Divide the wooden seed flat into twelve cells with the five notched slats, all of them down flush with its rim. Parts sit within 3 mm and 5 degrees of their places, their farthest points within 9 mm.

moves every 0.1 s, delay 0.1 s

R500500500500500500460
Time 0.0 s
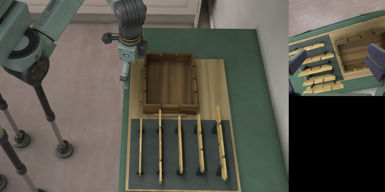C555 R489729434500600500530500595120e452696512

R501500499500498500460
R504500497500496500460
R509500493500492500460
R513500489500487500460
R517500486500484500460e512495486
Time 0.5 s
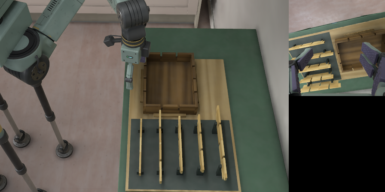C555 R492729432500600500521500598096e453694510

R520500485500481500460e518501484
R520500484500480500460e517500484
R520500484500480499460e518503484
R520500484500481499460e518503483
R520501484500480500500e514499483
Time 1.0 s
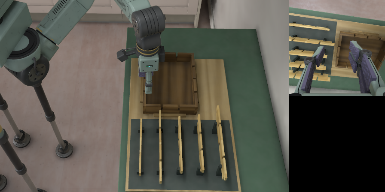C555 R502729424500600500486500599050e461693501

R520500484500480499500e510493482
R520499484500480499500e515501481
R521500483500480499500e517505481
R521501483500480500500
R520501484500481500500
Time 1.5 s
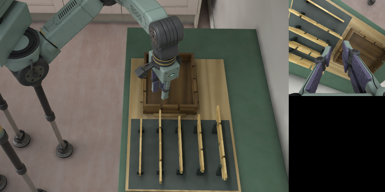C555 R513729415500600500451499587024e469694491

R520500484499480499500
R520503484499480499500e511503481
R520507484500480499500e515511481
R520514484500480499500e515511481
R520519484500481499500
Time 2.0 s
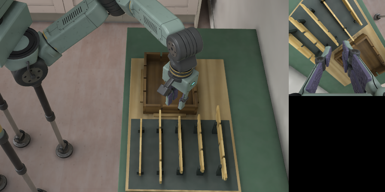C555 R524731406500600500423500564024e476695480

R520522484500480500500
R520523484500480500500
R521525483500480499500
R520525483500481499500
R520525485500481499500
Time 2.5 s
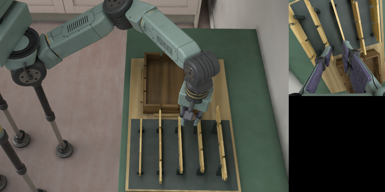C555 R534744398499600501405499532024e482699470

R519525485499481499500
R516525487499484499500
R512524490500488499500
R507523494500493500500
R503522497
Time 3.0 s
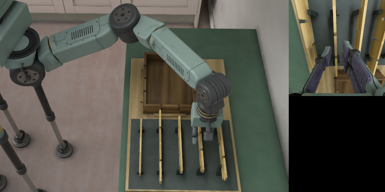C555 R543757391500600500400500503024e486705461

R501517500
R500511500500500499500
R500505500
R500502500
hold
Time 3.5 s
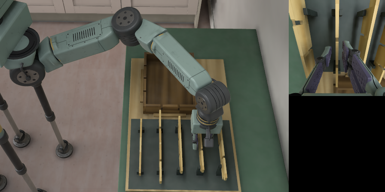C555 R543764391500600500400500502024e488709461

hold
R500500500500500500476
hold
hold
hold
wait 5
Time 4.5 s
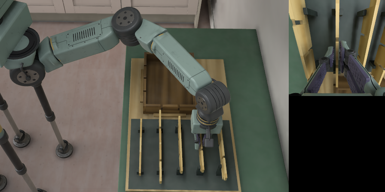C555 R543764391500600500400500502007e488709462

hold
hold
hold
R500498500
R500493500
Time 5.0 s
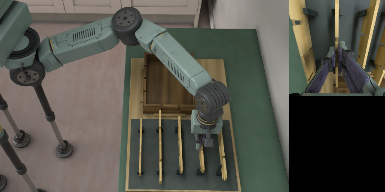C555 R543764391500600500400500502004e488709462

R500486500
R500482500
R499481501500499500500
R499488504500497500500
R498495509500494500500
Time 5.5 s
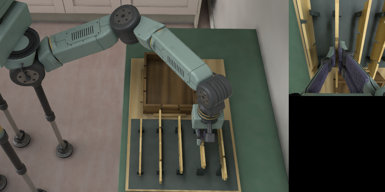C555 R543756391500600500400500501004e487706461

R495499516500490500500
R493500523500485501500
R491500528500482501500
R490500530500480500500
R490500530500480500500e491502530
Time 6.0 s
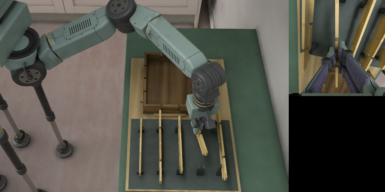C555 R540756402500600500403500477004e484703470

R491500530500480501500e492506529
R491501530500480501500
R491500530500480500500
R490499530500480500500e486499526
R490500531500480501500e489509527
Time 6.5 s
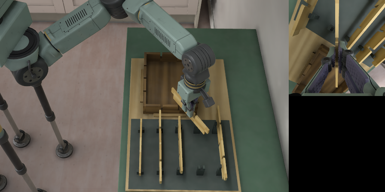C555 R535756418501600500418500443004e478703485

R490501531500480501500e488508526
R491500530500480500500
R491499530501480500500
R491499530501481501500
R490500530500480501500
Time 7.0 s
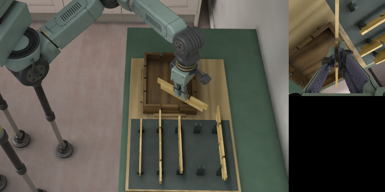C555 R530756434500600500444500417004e470704499

R490500530500480500500
R490500530500480500500e484509522
R491500530500480500500e485512521
R492501530500481501500e483505518
R492500527500482501500e481498515
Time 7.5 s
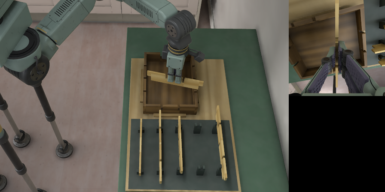C555 R525756450500600500478500402004e460705510

R493500522500486500500
R495501516501489500500
R497503508501494500500
R499505503
R500506501
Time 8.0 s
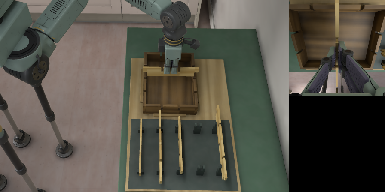C555 R522757459500600500498500400004e453704516

R500504500
R500502500
hold
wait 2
R499503500
R499506500
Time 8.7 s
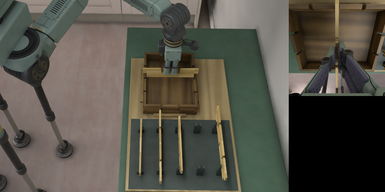C555 R522758459500600500498500400004e453705516

R500510500
R500513500
R500515500
R500516500
R500516500
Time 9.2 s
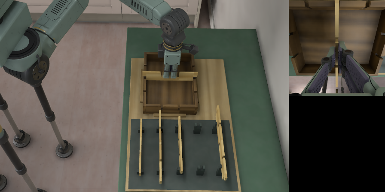C555 R522764459500600500498500400004e453707517

R500516499
R500514500
R500510500
R500505500
hold
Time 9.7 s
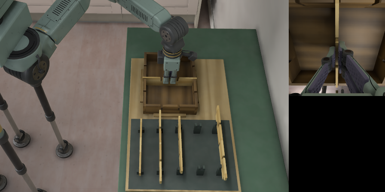C555 R522771459500600500498500400004e453711518

hold
R500501500500500500518
hold
hold
hold
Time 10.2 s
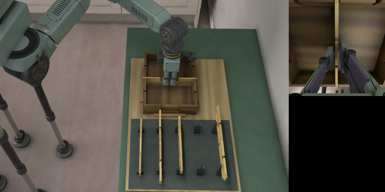C555 R522772459500600500498500400016e454711518

hold
hold
R500496500
R500490500
R500480500
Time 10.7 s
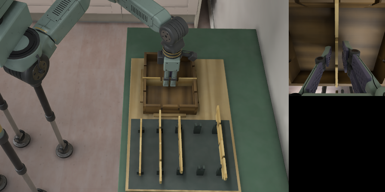C555 R522771459500600500498500400024e453711518

R500470500
R501465499500501500500
R503464495500503500500
R507473489500508500500
R511484483500513500500
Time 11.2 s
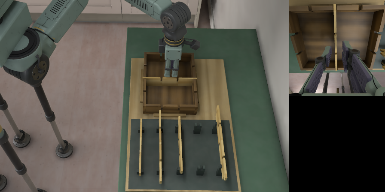C555 R522754457500600500495500400024e453704515

R514494477500516501500
R515499475500518500500
R516500473500520500500
R517500473500520500500
R517500472500520500500
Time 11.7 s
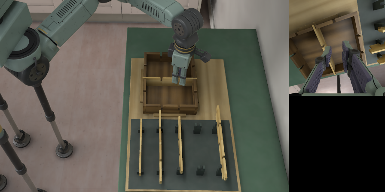C555 R530752445500600500463500407024e463704506

R516501474500520499500
R517500473500520499500
R517500474500519500500
R516500473500520500500
R516500473500520499500
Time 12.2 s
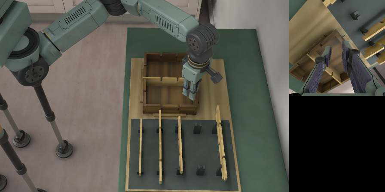C555 R539752431499600500432500426024e475707493

R516500473500520499500
R517500472499520500500
R517501473499520500500
R516501474500520499500
R516500474500519499500
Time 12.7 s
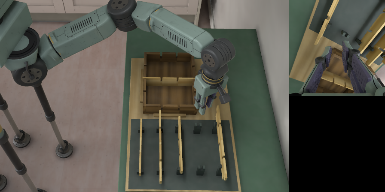C555 R548752416499600500410499456024e483709478

R517499473500520499500
R517501473500520499500
R516502473500519499500
R514505477500517499500
R511510482500513499500
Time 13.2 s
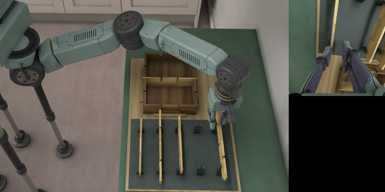C555 R557752402500600500400500491024e489711460

R507515488500509500500
R504518495
R501516499
R500511500
R500505500
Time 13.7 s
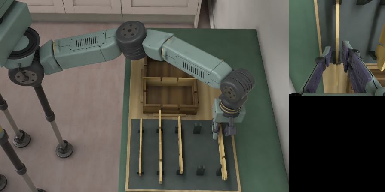C555 R559760398499600500400499502024e490715453

hold
hold
R500500500
hold
R500500500500501500476
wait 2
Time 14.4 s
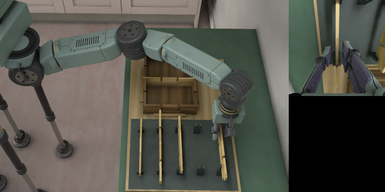C555 R559761398500600500400500502023e491716454

hold
hold
hold
hold
hold
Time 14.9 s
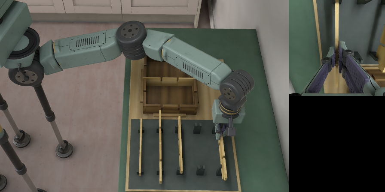C555 R559761398500600500400500502004e491716454

R500496500
R500490500
R499484500
R498481502
R496484509
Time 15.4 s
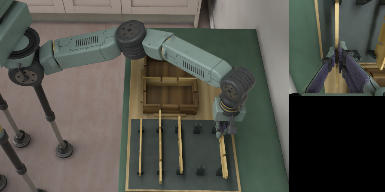C555 R559757398500600500400500502004e490714453

R492491520
R486498534
R481500545
R478500550
R477500552
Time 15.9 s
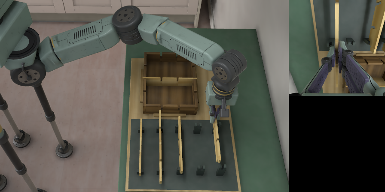C555 R553753411501600500400501502004e487711469

R476500554
R476500554
R477500553
R477500554
R477500552
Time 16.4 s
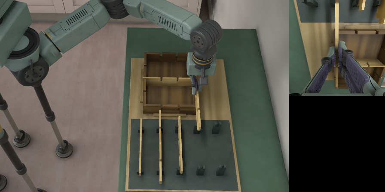C555 R541753439501600500400501502004e474711497

R477501553
R480501545
R485503534
R490506522e482497514
R495510511e489495507
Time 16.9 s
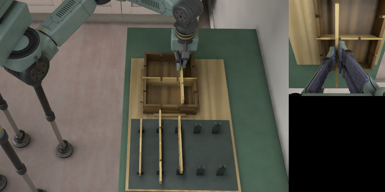C555 R530754463500600500400500502004e459713514

R499510503e495497503
R501508501e498499501
R500505501e499501501
hold
hold
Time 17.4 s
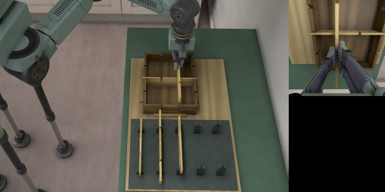C555 R529758466500600500400500502004e456712516

hold
R501502499
R501505499
R500510500
R500513500
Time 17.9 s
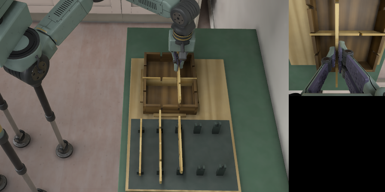C555 R529760466500600500400500502004e456712516

R500514500
R500515500
R500516500
R500516500
R500514500
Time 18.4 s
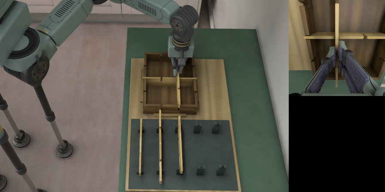C555 R529767466500600500400500502004e456716518

R500515500
R500514500
R500510500
R500509500
hold
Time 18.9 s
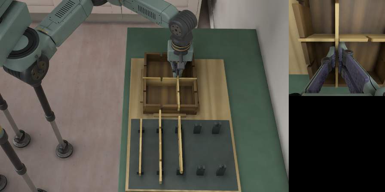C555 R529772466500600500400500502004e456718518

hold
R500505500
R500502500500500500518
R500501500
hold
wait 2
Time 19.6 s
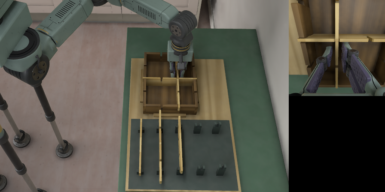C555 R529772466500600500400500502023e456718518

hold
R500498500
R500493500
R500486500
R500477500
R500472499
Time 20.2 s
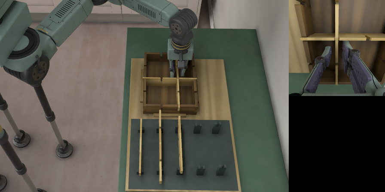C555 R529769466500600500400500502024e456717518

R498479494
R496489486
R493496472
R490499458
R487500450
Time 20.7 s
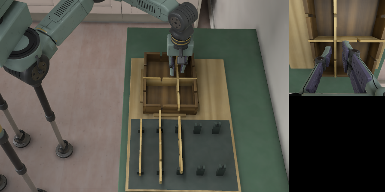C555 R528760460500600500400500502024e457712515

R485500445
R485500444
R485501444
R485501444
R486500445
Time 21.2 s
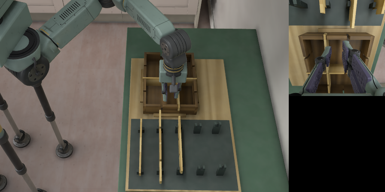C555 R520760431500600501400500502024e468708504

R486501445
R486503447
R488508457
R491513467
R495516481
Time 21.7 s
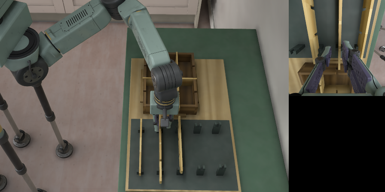C555 R513762404500600501400500502024e478706487

R498517492
R500513499
R500509500
hold
R500501500
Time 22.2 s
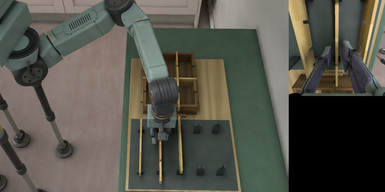C555 R511769399500600500400500502024e481709483

R500500500
hold
R500500500500500500476
hold
hold
hold
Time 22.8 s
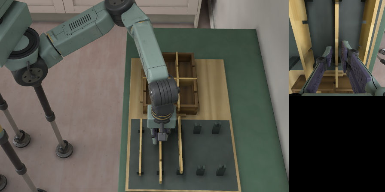C555 R511769398500600500400500502016e481709484

hold
hold
hold
hold
R500499500
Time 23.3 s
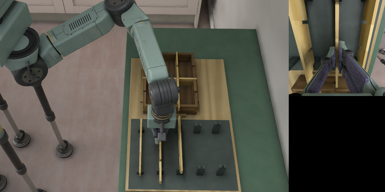C555 R511769398500600500400500502004e481709484

R500493500
R500486500
R500476500
R500469501
R501474507
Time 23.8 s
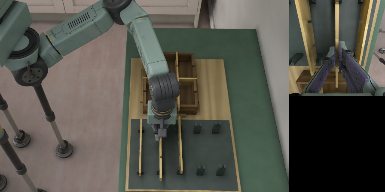C555 R511762398500600500400500502004e480707483

R501484515
R502494529
R502498542
R502500551
R502500556
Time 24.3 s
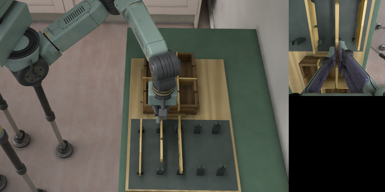C555 R512756413501600500400501502004e475704492

R502500557
R503500558
R503500557
R503500558
R502500556
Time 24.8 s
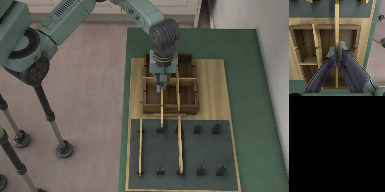C555 R514756443500600500400500502004e460708512

R502500551
R502500542
R502501529
R501503515
R500506506
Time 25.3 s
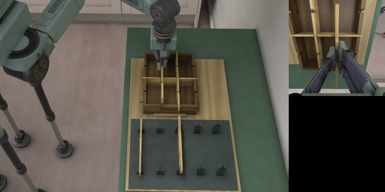C555 R515756465500600500400500502004e447712523

R500506501
R500504500
hold
hold
hold
R500503500
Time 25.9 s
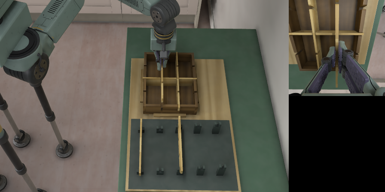C555 R514758466500600500400500502004e446713523

R500506500
R500509500
R500512500
R500514500
R500516500
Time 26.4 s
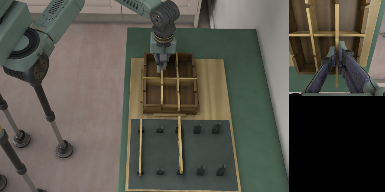C555 R514762466500600500400500502004e446715524

R500517500
R500517500
R500515500
R500515500
R500513500
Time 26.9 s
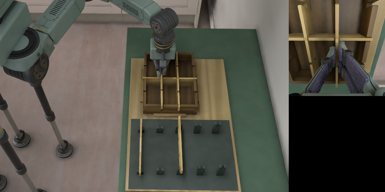C555 R515770466500600500400500502004e446719525

R500511500
R500509500
hold
R500509500500500501500
hold
R500508500
R500505500
R500502500500500501518
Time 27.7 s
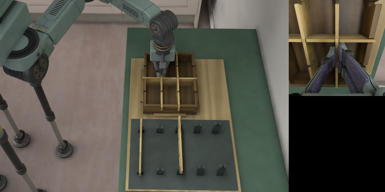C555 R514772466501600500400501502004e447720525

R500501500
R500500500500500500500
hold
hold
hold
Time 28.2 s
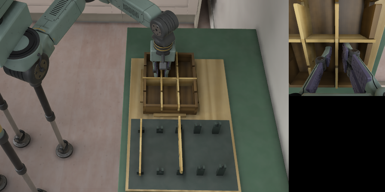C555 R514772466500600500400500502024e447720525

R500499500
R500493500
R501486500
R501476498
R501469494
R502472484
